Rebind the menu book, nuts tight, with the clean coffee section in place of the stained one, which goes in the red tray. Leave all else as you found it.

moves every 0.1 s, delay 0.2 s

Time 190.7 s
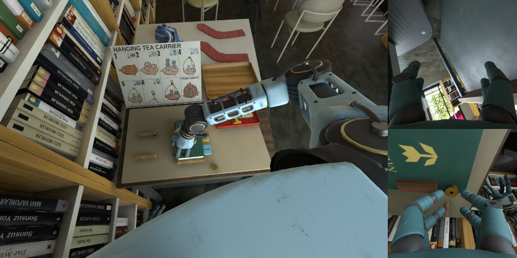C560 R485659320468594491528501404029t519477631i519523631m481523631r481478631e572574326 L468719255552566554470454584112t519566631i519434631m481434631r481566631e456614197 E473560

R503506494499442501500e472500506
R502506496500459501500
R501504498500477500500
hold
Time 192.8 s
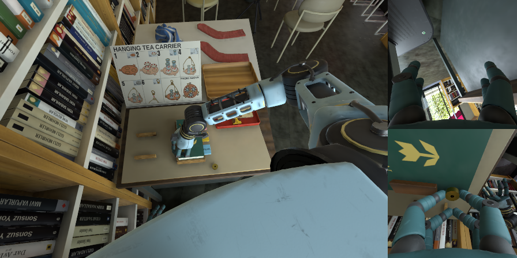C560 R485661320467594496514501401020t518482631i519518631m481506627r481494627e571574327 L468719255552566554470454584112t519566631i519434631m481434631r481566631e456614196 E473560

R504499506501572501500e493526487
R505499505501572501500
R506499504501572500500
R507499503500572500500
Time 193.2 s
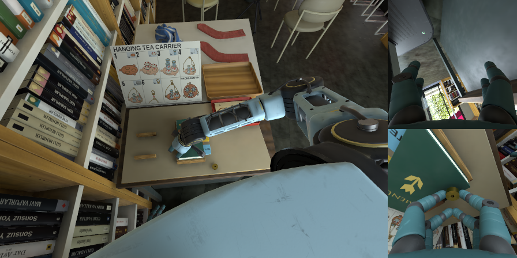C560 R486661323474594521437500422020t518483631i519518631m481506627r481494627e572582322 L468719255552566554471454584112t519566631i519434631m481434631r481566631e456614196 E473560

R508499501500572500500
R508499499501572500500
R508499497501571500500e471523483
R508499495501571500500
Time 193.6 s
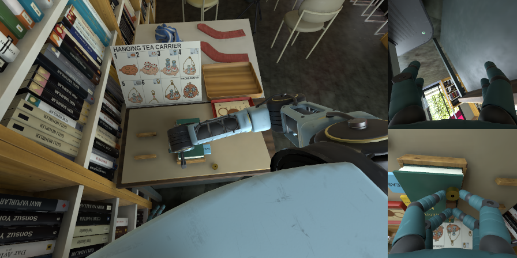C560 R489661325497594534400500493020t518483631i519519631m481506627r481494627e565592317 L468719255552566554470454584112t519566631i519434631m481434631r481566631e456614196 E473560

R507499494501571500500
R506499493500571500500
R505500492500571500500
R504499491500571500500
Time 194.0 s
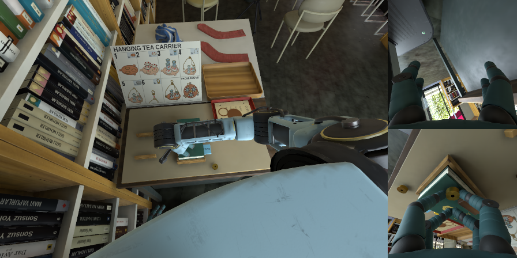C560 R492661324523594525427500568020t518483631i519519631m481506627r481494627e556599311 L468719255552566554470454584112t519566631i519434631m481434631r481566631e457614196 E473560

R502500491501571500500e484512482
R501499491501570500500
R499500492501570500500
R498499492500570500500
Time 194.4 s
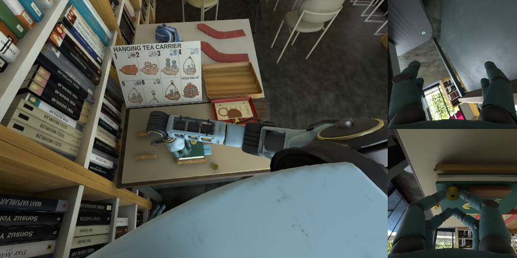C560 R493661321534594500499500600020t518483631i519519631m481506627r481494627e549605304 L468719255552566554470454584112t519566631i519434631m481434631r481566631e457614196 E473560

R496500493500571500500
R495500494500569500500
R495500495501559500500
R496499496501546500500
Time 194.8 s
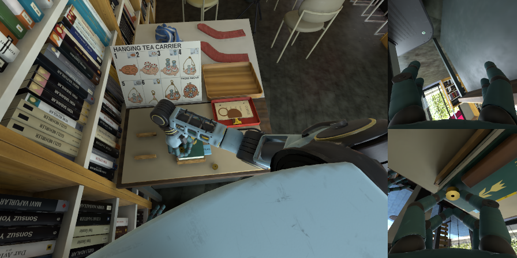C560 R492661318524594475572500569020t518483631i519519631m481506627r481494627e547608297 L468719254552566554470454584112t519566631i519434631m481434631r481566631e457614196 E473560

R498499497501529500500i499478490e504505489
hold
hold
Ri499479491
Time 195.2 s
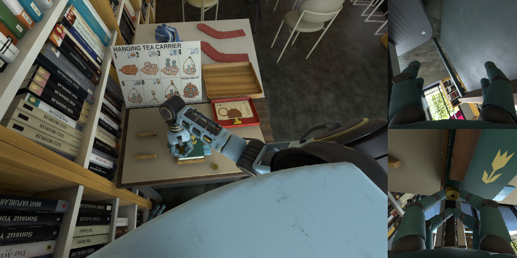C560 R490661317509594467597500525019t519483631i519518631m481506627r481494627e547612290 L468719254552566554470454584112t519566631i519434631m481434631r481566631e457614196 E473560

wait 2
Rt500507498i499489497m500497499r500503499
R501498499500496501500t500499500i500499500m500499500r500499500
R502495499500486501500t500498500i500502500m500502500r500498500
R503492499500472500500t500496500i500504500m500504500r500496500
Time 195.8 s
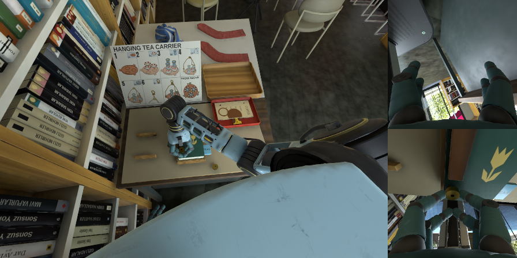C560 R490661317508594467597499523020t519482631i519519631m481507627r481494627e547612290 L468719254552566554470454584112t519566631i519434631m481434631r481566631e457614196 E473560

R504491501501454500500i500504500m500504500
R505493504501439500500r500497500
R505496506500429500500i500501500m500507502r500493502
R505498507500425500500m500509503r500491503
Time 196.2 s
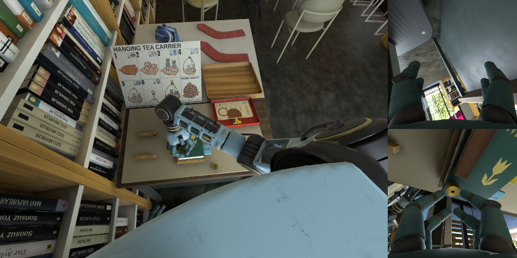C560 R491659317519594472584500554028t519478631i519522632m481510627r481490627e547610293 L468719255552566554470454584112t519566631i519434631m481434631r481566631e456614197 E473560

R504499507500425499500m500510503r500490503
R503499507500425500500r500492502e511485525
R501499507499425499500m500505501e515484525
R500500507499424499500m500503501r500497501e518482524
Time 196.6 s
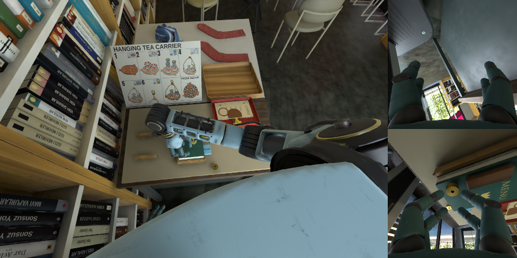C560 R493659320534594496515499599029t519478631i519523632m481519630r481482630e548606301 L468719255552566554470454584112t519566631i519434631m481434631r481566631e457614196 E473560

R498500506499424499500e521482522
R496500505499425500500e525480522
R495500503499425500500
R494500502500425500500
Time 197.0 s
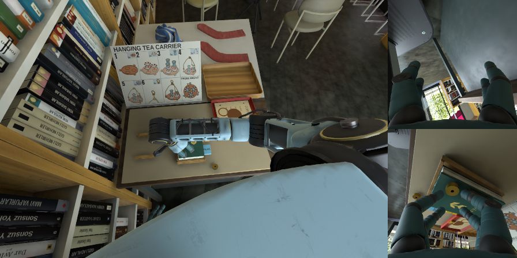C560 R492659323526594524434499575029t519478631i519523632m481522631r481478631e553601309 L468719255552566554470454584112t519566631i519434631m481434631r481566631e456614197 E473560

R493499501500424499500
R493499500500424499500
R493499498500425499500
R493499496499425500500e527468516
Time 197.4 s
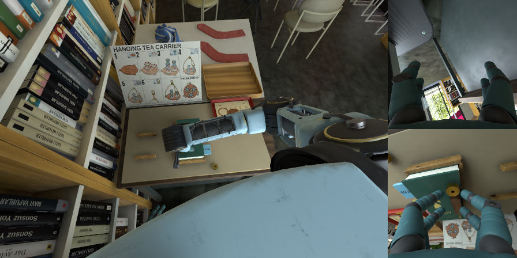C560 R489659325499594535400500498029t519478631i519523632m481522631r481478631e562594316 L468719255552566554470454584112t519566631i519434631m481434631r481566631e456614197 E473560

R494499494499425500500e522467516
R495499493499424500500
R496499493500424500500
R497499492500424500500
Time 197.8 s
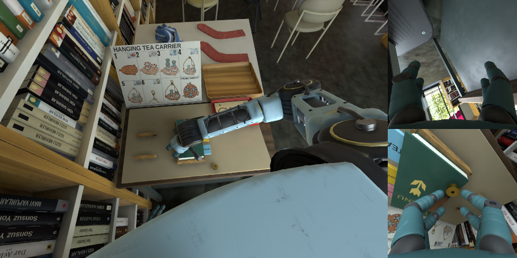C560 R486659323474594522437501423029t519478631i519523632m481522631r481478631e571584321 L468719255552566554470454584112t519566631i519434631m481434631r481566631e456614197 E473560

R499499493499425500500
R500499493499425500500
R502501493499425500500
R502502493499426501500
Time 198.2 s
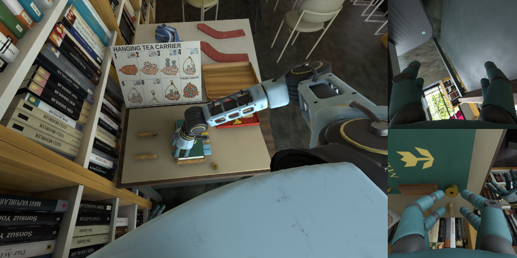C560 R485659320467594495518501402029t519478631i519523632m481522631r481478631e572574326 L468719255552566554470454584112t519566631i519434631m481434631r481566631e456614196 E473560

R503505494499436501500
R503505495499449501500
R502505497500468500500
hold
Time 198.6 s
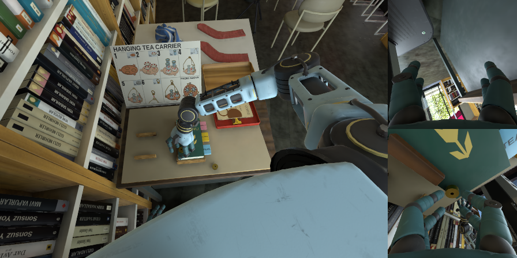C560 R487660318481594472583500444029t519478631i519523632m481522631r481478631e565571329 L468719255552566554470454584112t519566631i519434631m481434631r481566631e456614196 E473560

hold
R501500499
hold
hold
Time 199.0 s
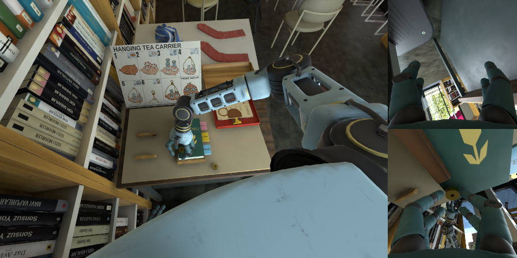C560 R487661317487594469593500462029t519478631i519523632m481522631r481478631e561572330 L468719255552566554470454584112t519566631i519434631m481434631r481566631e456614196 E473560

R500499499
Rt500505500i500494499m500496500r500504500
hold
R500499499500501500500t500505500m500496500r500504500
R500499499500502500500t500499500i500499500m500496500r500504500
R500499499500503500500t500501500m500498500r500502500
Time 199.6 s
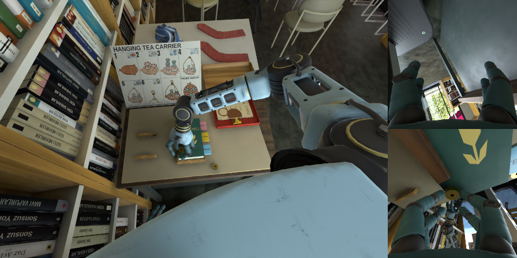C560 R487661317487594469593500462023t519481631i519520631m481520631r481480631e561572330 L468719255552566554470454584112t519566631i519434631m481434631r481566631e456614196 E473560

R500499499500509500500t500506498i500492498m500494498r500506498
R499500500500518500500t500511496i500484494m500487495r500513495e507497500
R497500502500536500500t500514495i500479492m500483493r500517493
R496500504500553500500i500481492
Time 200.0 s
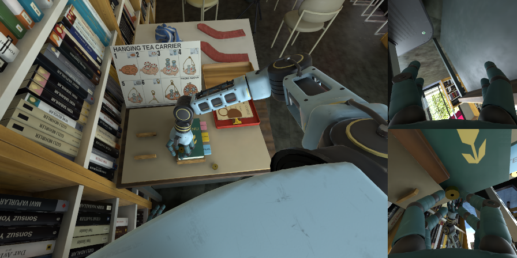C560 R487661317486594469591500459022t519481631i519519631m481517631r481483631e562572329 L468719255552566554470454584112t519566631i519434631m481434631r481566631e456614196 E473560

R497499505500565501500t500514495i500480492
R498499505500570501500
R499499506500571501500
R500499506500571501500
